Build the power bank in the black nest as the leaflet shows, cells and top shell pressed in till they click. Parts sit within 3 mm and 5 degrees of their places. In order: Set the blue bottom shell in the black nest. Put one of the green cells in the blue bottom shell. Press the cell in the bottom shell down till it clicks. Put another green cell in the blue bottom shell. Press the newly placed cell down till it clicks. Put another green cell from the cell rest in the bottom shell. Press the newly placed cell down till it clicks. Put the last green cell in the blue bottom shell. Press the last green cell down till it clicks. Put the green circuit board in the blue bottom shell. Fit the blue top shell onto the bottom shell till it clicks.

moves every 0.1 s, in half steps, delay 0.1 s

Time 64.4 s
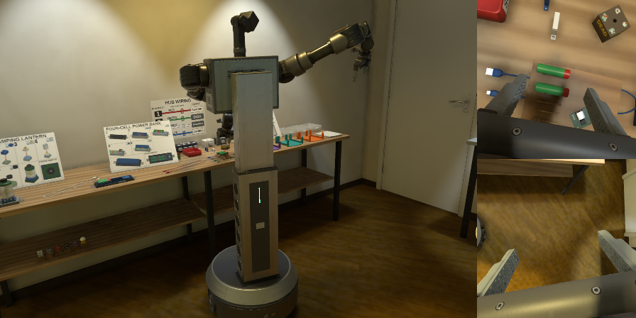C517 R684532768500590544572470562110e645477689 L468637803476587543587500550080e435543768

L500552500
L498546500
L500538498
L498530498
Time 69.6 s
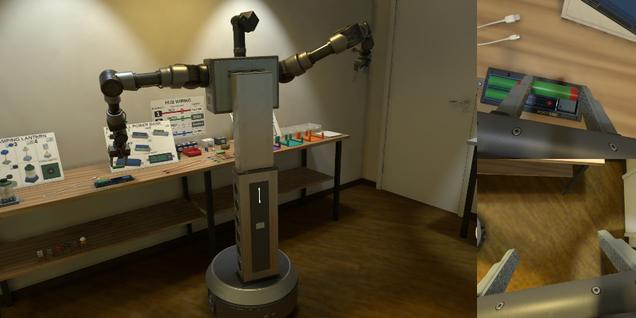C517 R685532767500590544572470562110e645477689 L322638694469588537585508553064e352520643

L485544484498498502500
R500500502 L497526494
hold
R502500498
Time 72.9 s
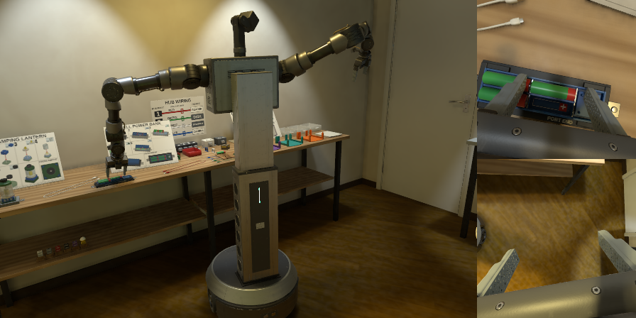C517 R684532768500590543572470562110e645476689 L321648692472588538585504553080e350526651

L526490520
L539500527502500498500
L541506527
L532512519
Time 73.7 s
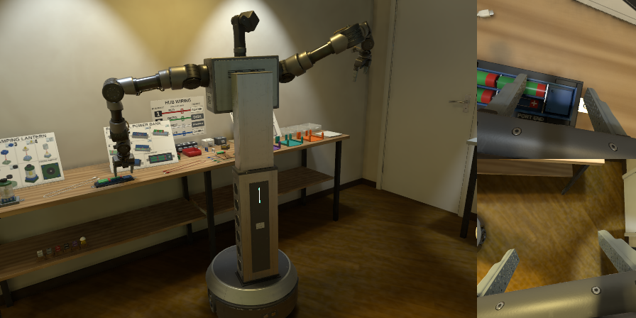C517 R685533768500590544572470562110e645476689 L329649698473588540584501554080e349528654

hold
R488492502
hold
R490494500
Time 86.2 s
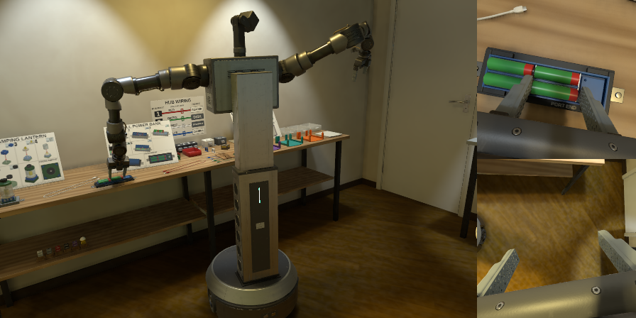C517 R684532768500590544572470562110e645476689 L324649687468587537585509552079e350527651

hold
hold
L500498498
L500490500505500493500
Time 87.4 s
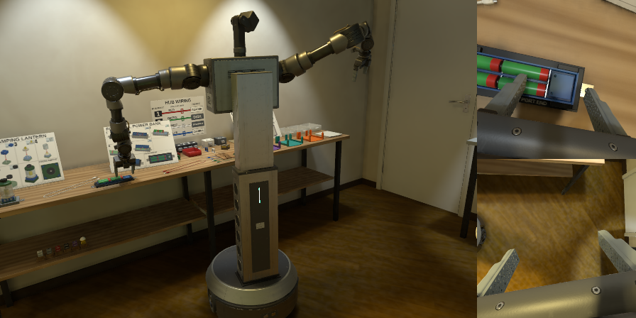C517 R685532768500590543572470562110e645476689 L332649694474588541585501553080e350527651

R500500498 L502522498
R496498499 L502524498
hold
R488492502 L502522498
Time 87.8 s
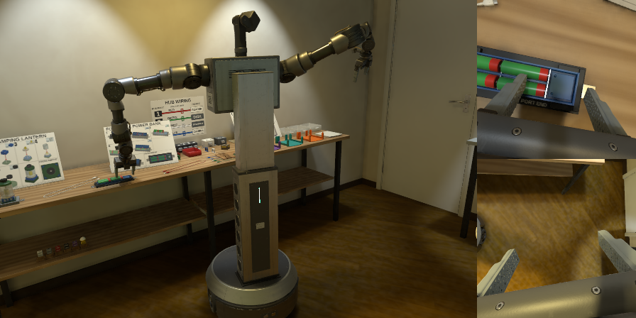C517 R686533768500590543572470562110e645477688 L332650694471587540585503553080e350528652

hold
L502518498
L502500498
L504478499
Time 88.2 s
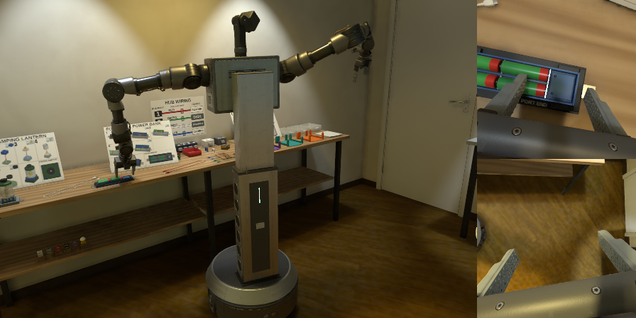C517 R685533768500590543572470562110e645477689 L333650693472588540585503553080e350527652

R496496499 L509442506501504494500
L524416518501508496500
R508504499 L548420538500510498500
L569438559500512500500
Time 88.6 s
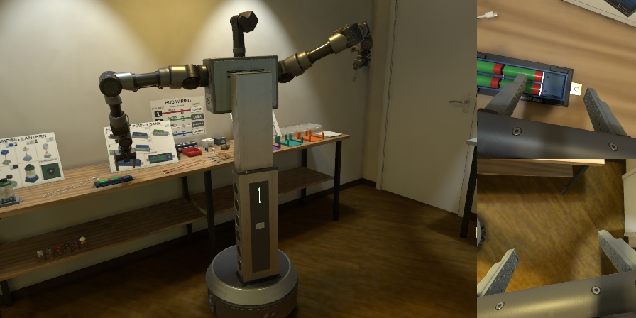C517 R684532768500590544572469562110e645476689 L337636697476588541587501549080e353517642

L582464573500512500500
L583488575500512498500
L585500576500512498500
L587500576500512498500
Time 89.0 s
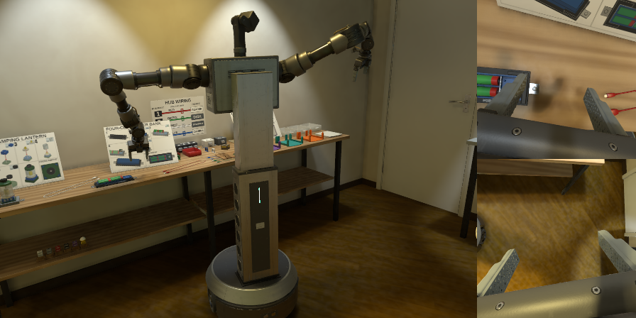C517 R684532768500590544572470562110e645476689 L355631713480588543591501541080e351519646

L591498575500512500500
L591498575500512500500
L591500575500512500500
L587500576500512498500
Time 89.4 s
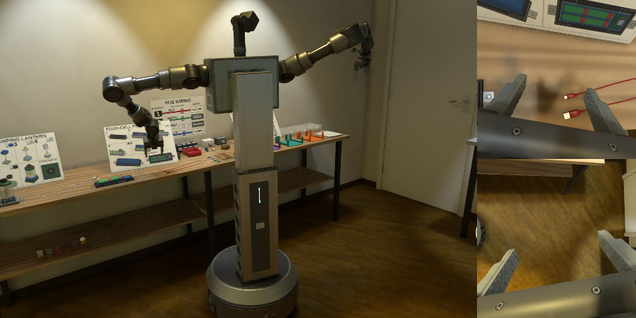C517 R685532768500590544572470562110e645476689 L374631728484588544594501533080e348529659

L587502576500512498500
L587502576500512500500
L591500577500512500500
L584498570500510500500e516536621
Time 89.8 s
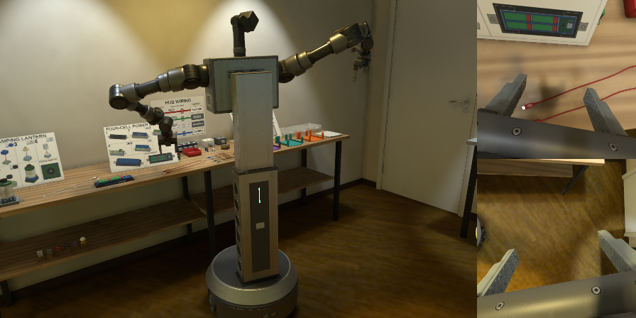C517 R684532768500590544572470562110e645476689 L392631744488588545597500525080e349540680

L553498543500506500500
L519500515
hold
hold
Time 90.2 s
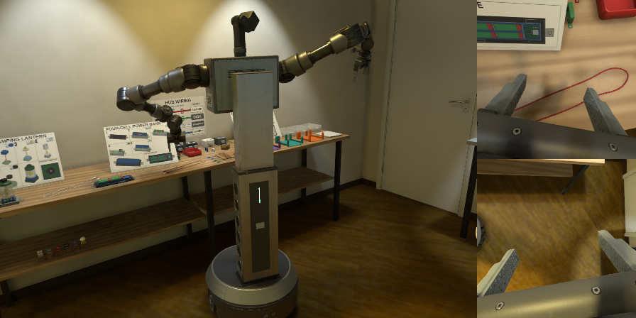C517 R685532768500590543572470562110e645476689 L399631750489588546598500522080e351543691

L498500498
hold
hold
L502500502
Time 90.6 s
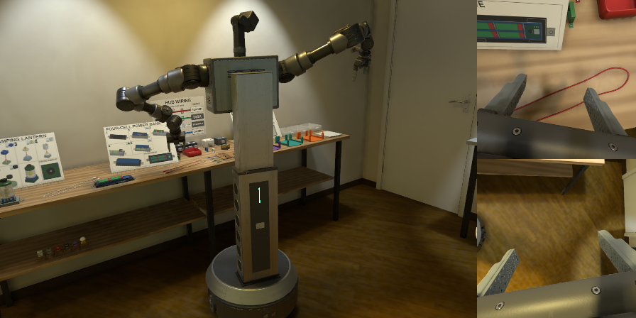C517 R685532768500590543572470562110e645476689 L399631750490588546598500522080e351542691

hold
hold
hold
hold
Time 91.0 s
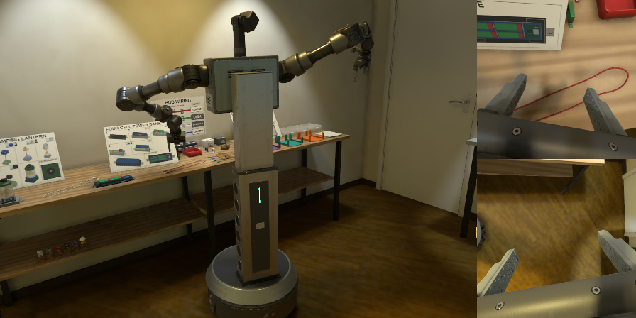C517 R684532768500590544572470562110e645476689 L399631750490588546598500522080e351543691

B500500497
B500500487
B500500473
R501500496 L500500502 B500500458
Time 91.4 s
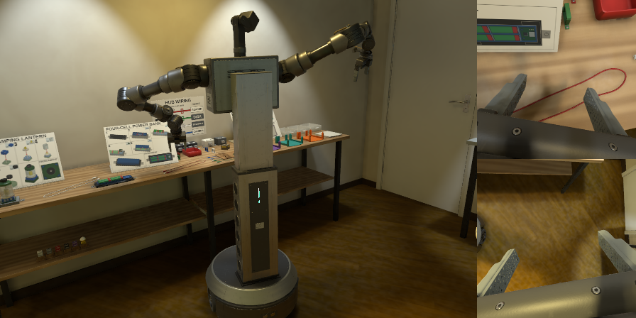C517 R687532761502590543574470560110e645476684 L402631754491588546598500518080e351543697

R503500493 B500500446
L502500502 B500500437
R502500498 B500500430
L502500500500502500500 B500500425
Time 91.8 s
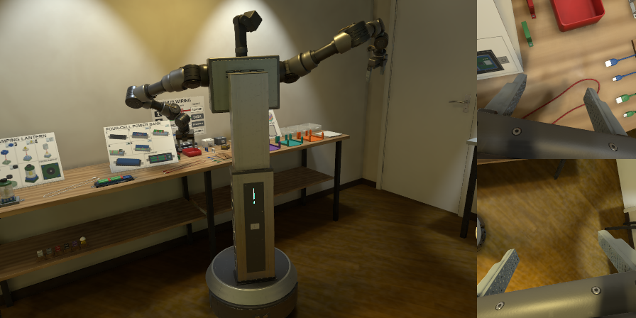C517 R699532727510590542584470545110e643476658 L417631773500588547600500500080e357543725

R500500498 L500500500 B500500425
B500500428
B500500435
B500500443
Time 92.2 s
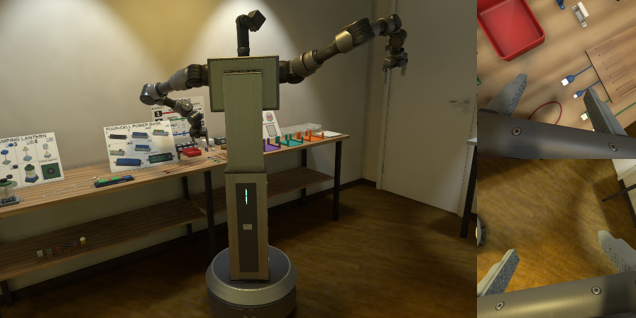C517 R705532685519590539592470526110e636476630 L439631790510588546598500478080e370543756

B500500454
R499498504 L498500500 B500500468
B500500481
R499500504 L498500498500498500500
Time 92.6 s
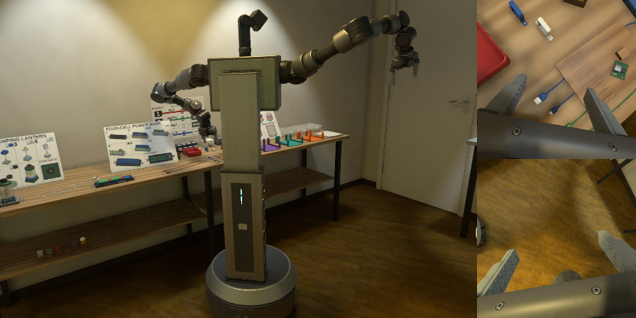C517 R704532664523590537594470516110e630476617 L450631796515588544595500468080e378543770

R501500504 L498500498
hold
hold
L500500500
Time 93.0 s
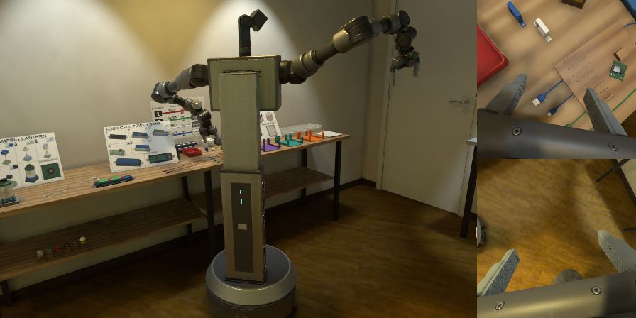C517 R704532665523590537594470516110e630476617 L450631796514588545595500469080e378543771

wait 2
L525500506500502500460
L555500510500506500460
L582500516500508500460
L597500517500510500460
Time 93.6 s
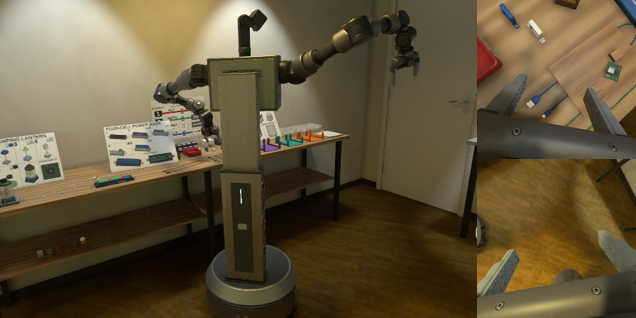C517 R704532665523590537594469516110e630476617 L457631798516588544594500466066e387545779

L603500518500510500470
L602502516498510500500e616506570
L596506515498510500500
L586512515500508502500
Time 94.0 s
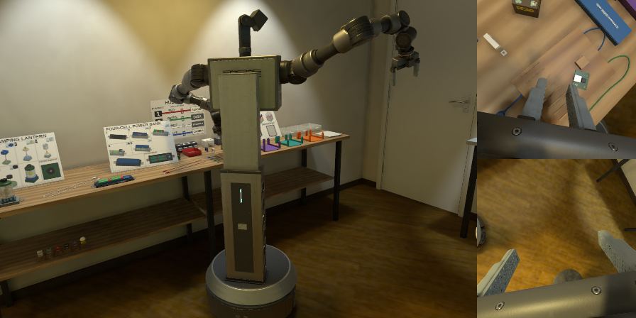C517 R704532665523590537594470516110e630476617 L479631801519588542591500459028e410548793

L557528510500506502500
L531536505500506500500
L508528501
hold
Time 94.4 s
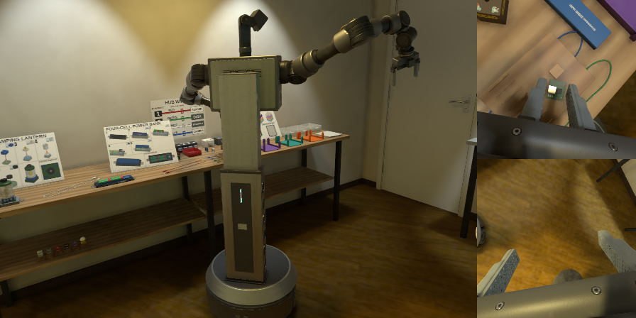C517 R705532665523590537594470517110e630476617 L490637803520589541589500455028e417553794

hold
hold
hold
hold
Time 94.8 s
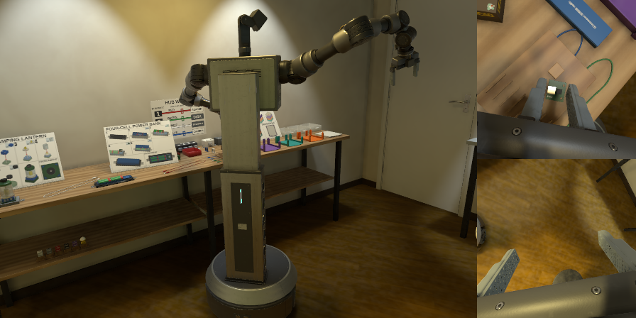C517 R704532665523590537594470516110e630476617 L489638803521589542589500455028e417553794

L500500498
L500500498
hold
hold
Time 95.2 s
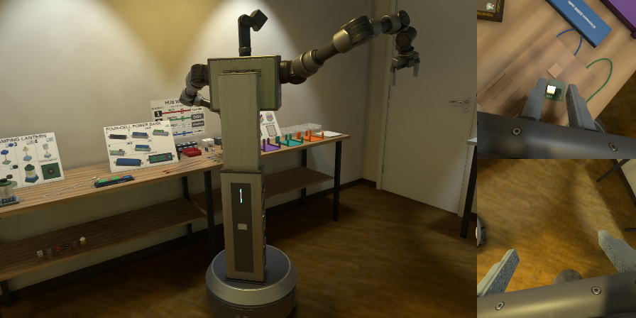C517 R704532665523590537594470516110e630476617 L489638803521589541589500455028e417553794

hold
L498520500
L498542500
L496550501
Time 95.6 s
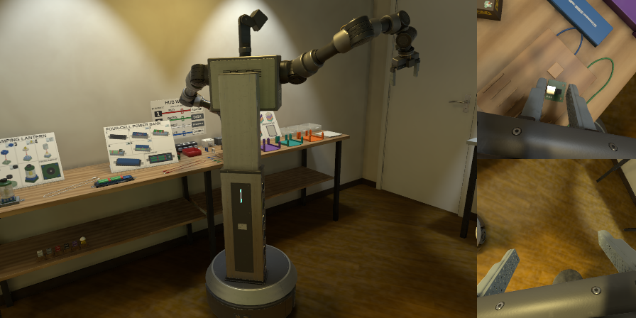C517 R704532665523590537594470516110e630476617 L489642803520589541589500455028e416555792

L496546501
L498538500
L500530500
L500524498
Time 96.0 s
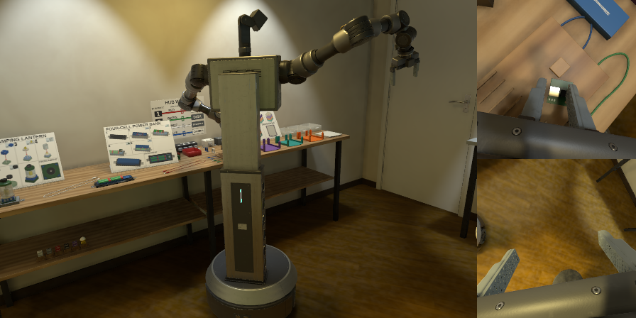C517 R704532665523590537594470516110e630476617 L489650803520589541589500455028e416560790

L500518498
L500508500
hold
L500500500
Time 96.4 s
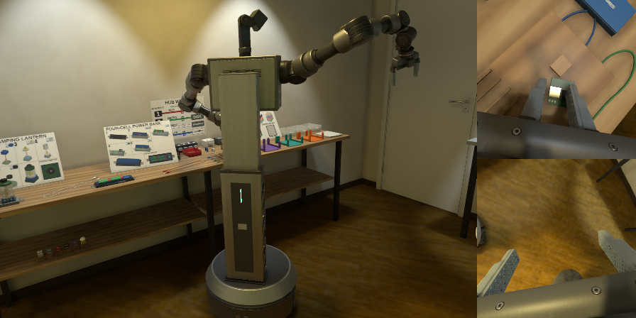C517 R704532665523590537594470516110e630476617 L489653803521589541589500455028e416561789

hold
L500500500500500500472
hold
hold
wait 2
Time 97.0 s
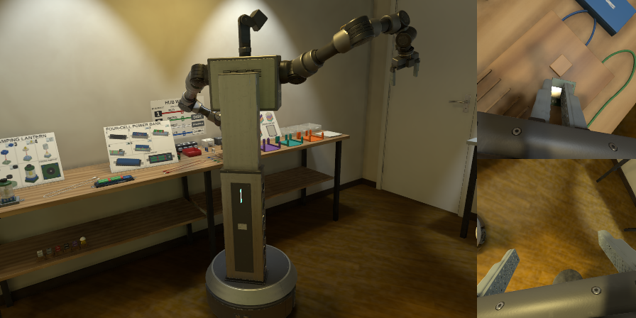C517 R704532665523590537594470516110e630476617 L489653803521589541589500455014e416561789

hold
L500496500500498498500
L500480500497494496500
L498462498495488495500
L491448494490480492500e490474510
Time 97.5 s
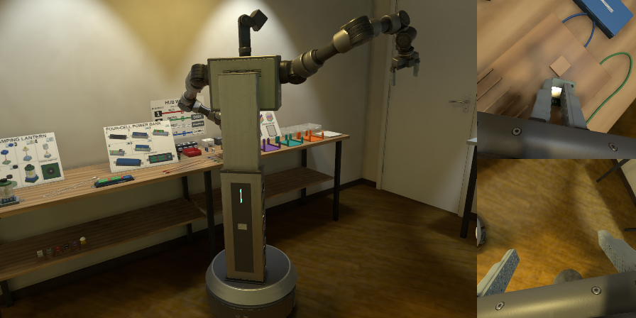C517 R704532665523590537594470516110e630476617 L489649803521589541591497459014e414560789

L486444488485472486500e483470509
L477448484483468485500
L467454477483466487500
L458462471483466487500
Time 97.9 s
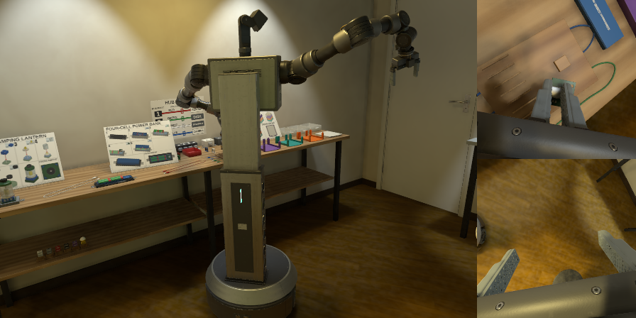C517 R704532665523590537594470516110e630476617 L484638799522591536597484481014e409554790

L456470469483466487500
L452478468483466487500
L451484466484466489500
L449490463484466489500
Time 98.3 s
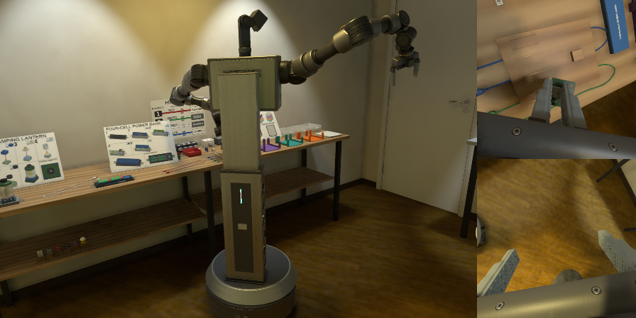C517 R704532665523590537594470516110e630476617 L475633793522592531596474507014e399550786

L449494463484466489500
L449496464484466489500
L447498465484466489500
L447500465484466491500
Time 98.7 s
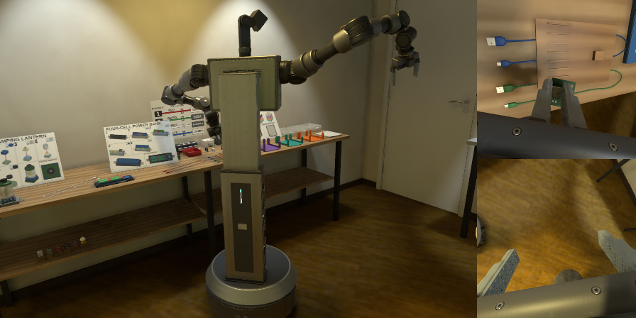C517 R704532665523590537594470516110e630476617 L464631785523594526589469534014e387548778

L447500463482466491500
L449500463482466491500
L449500463484466491500
L449502463484466493500
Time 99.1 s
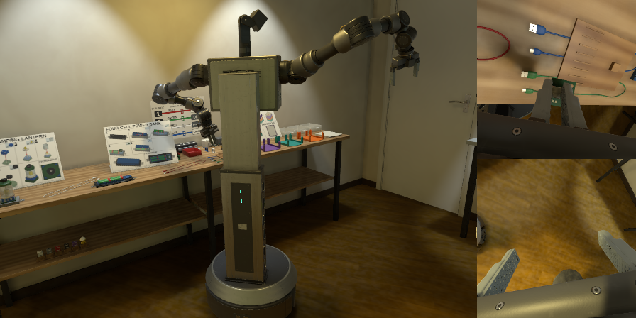C517 R704532665523590537594470516110e630476617 L453632777523595520575469559014e376544767

L449500463484466493500
L447500465482464493500
L447500465482464493500
L449500464483466495500
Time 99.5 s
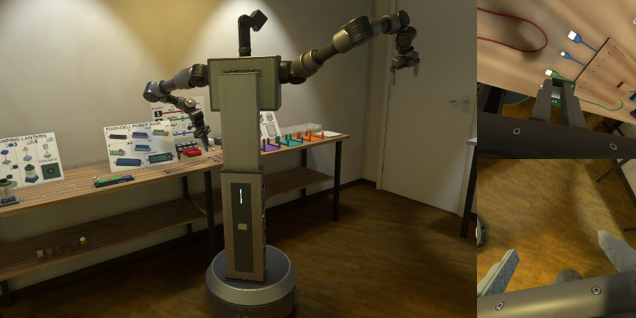C517 R704532665523590537594470516110e630476617 L442632770524596515555474579014e367538756

L449500463483466495500
L449500463483466495500
L447502463483464495500
L447500465483464497500
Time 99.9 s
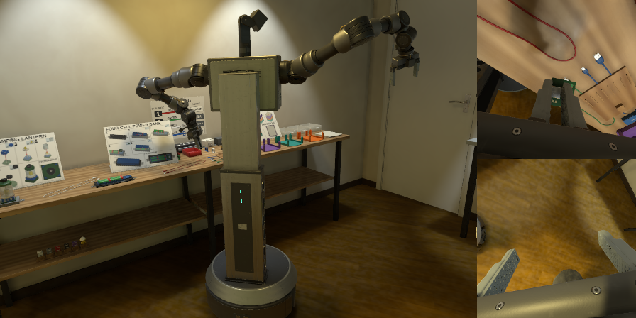C517 R704532665523590537594470516110e630476617 L431632762524597509532483593014e361531746

L447500463483464497500
L447500463483464497500
L449500464484466499500
L449500464484466499500
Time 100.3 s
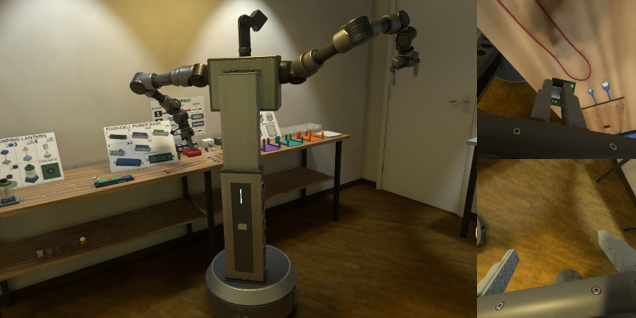C517 R704532665523590537594470516110e630476617 L420632754525597504507495600014e357523737

L447500463484464499500
L447500465484464499500
L447500463482464501500
L449500464482466501500
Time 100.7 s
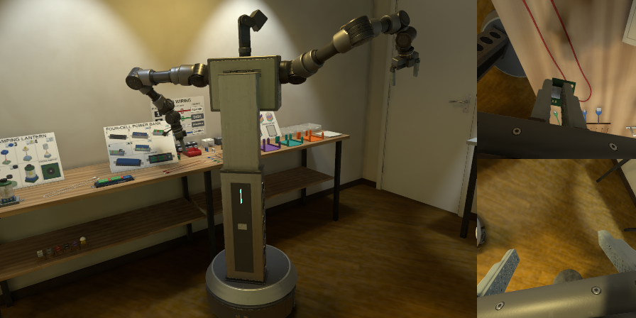C517 R704532665523590537594470516110e630476617 L409632746525597498481507598014e355516730

L449500463484466501500e494476467
L447500463484464501500
L449500464482464503500
L449500463482464503500
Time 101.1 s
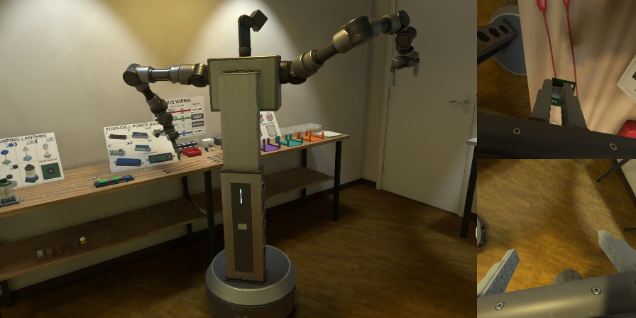C517 R704532665523590537594470516110e630476617 L398632739525597493456518588014e354511724

L447500463482464503500
L447500463482466503500
L449500463483466505500
L449500463483464505500
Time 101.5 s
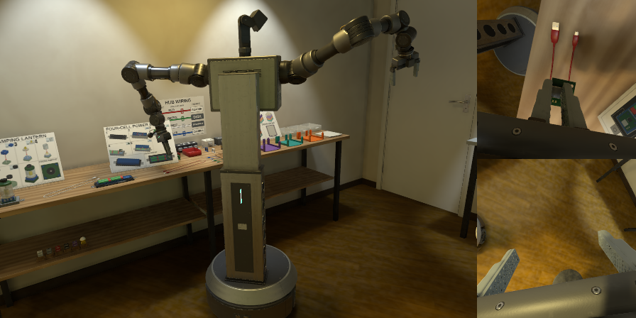C517 R704532665523590537594470516110e630476617 L387632731525596487435527571014e354507720

L447498465483464505500
L447498465483466507500
L447500463483466507500
L447500463483466507500
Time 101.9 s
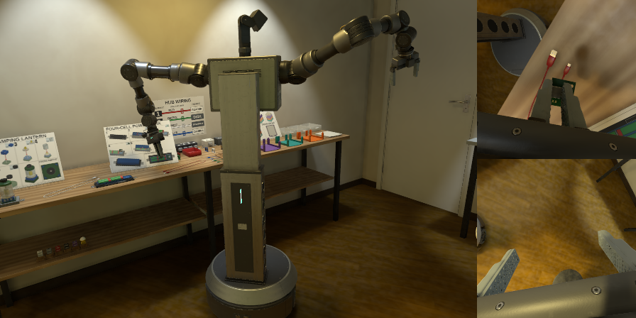C517 R704532665523590537594470516110e630476617 L376632723525595482418531549014e354505718

L449500464483466507500
L449500464483466509500e499500492
L447500465483466509500e499504492
L447500463483466509500
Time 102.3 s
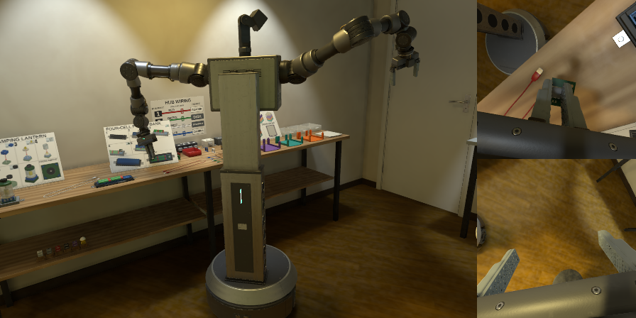C517 R704532665523590537594470516110e630476617 L365631715525594476407531523014e354505717

L449500463483466509500
L449500464482466511500
L449504464482466511500
L449506464484466511500
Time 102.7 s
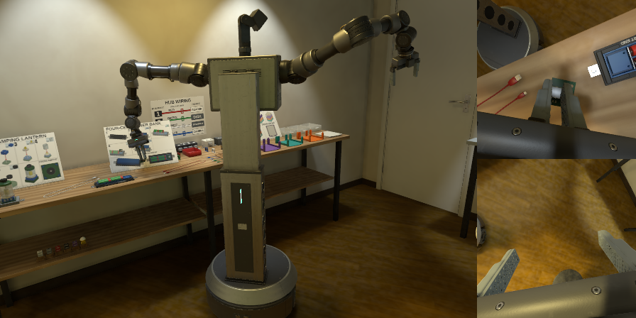C517 R704532665523590537594470516110e630476617 L355632708525592471403525495014e354506718

L449508464484466511500
L449512464484468513500
L449516464482468513500
L454524468482468513500e505542540
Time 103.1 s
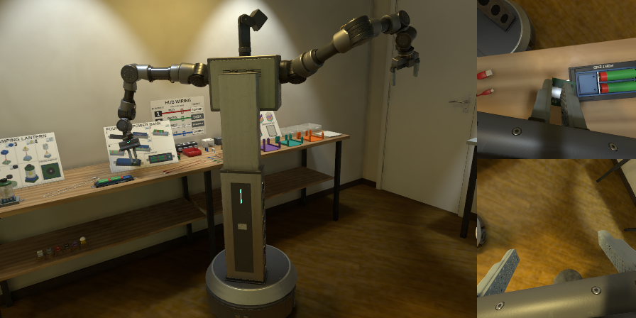C517 R704532665523590537594470516110e630476617 L344634700525591466406514469014e354512721

L459532473484468513500e505552550
L472538479484472513500
L483540487488476512500
L493526493493486507500
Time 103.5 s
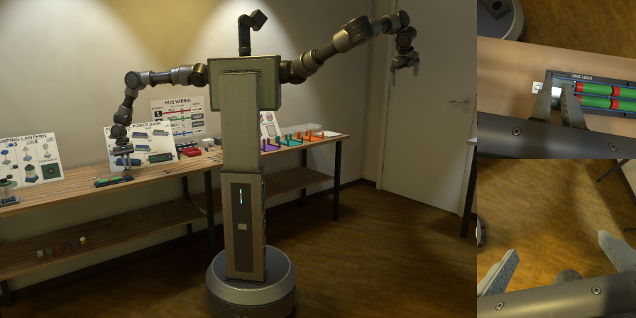C517 R704532665523590537594470517110e630476617 L337642696525589461414502449014e356523730

L497510496
hold
L500500500500500502500
hold
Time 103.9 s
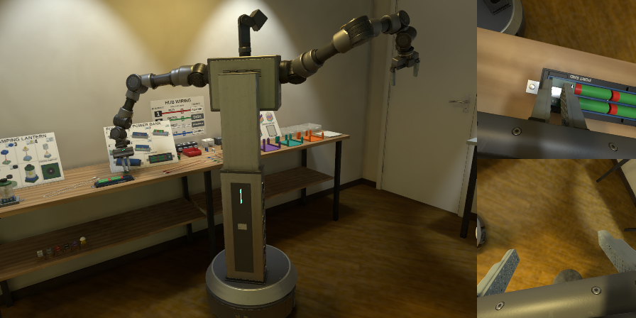C517 R704532665523590537594470516110e630476617 L337643695525589461415500447014e356525731

hold
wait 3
L500498500
hold
hold
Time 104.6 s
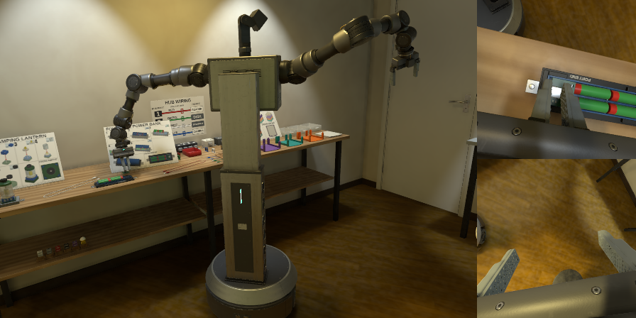C517 R704532665523590537594470516110e630476617 L337643695524589461415500447014e356525731

hold
L500514502502498500500
L500526502
L502528502e505530505
L500522500e502524498
